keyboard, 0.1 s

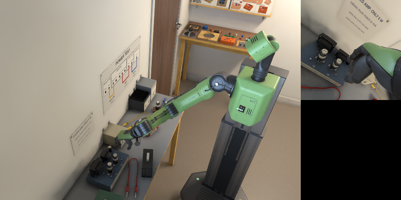R -99 1120 970, -4 100 7, -94 -6 35, 38, tips 15 20 124, 24 73 125, 6 73 125, -10 40 66. Base. Camera 1300, 3 63 78, 100 -4 0

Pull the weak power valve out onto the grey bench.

> a11 r2 w1 e1
